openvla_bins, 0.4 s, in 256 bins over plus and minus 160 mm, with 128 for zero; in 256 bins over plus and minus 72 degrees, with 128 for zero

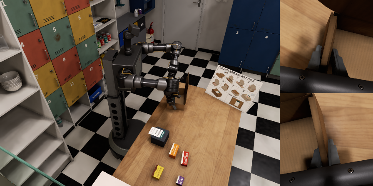R 328 136 1818, 42 75 51, -19 63 -76, 9. L 386 -12 1983, 40 76 52, -19 62 -76, 23. Base. Camera 1305, -3 -77 -64

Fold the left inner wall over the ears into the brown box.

128 128 128 128 128 128 10 128 126 132 128 128 128 22 128 128 128
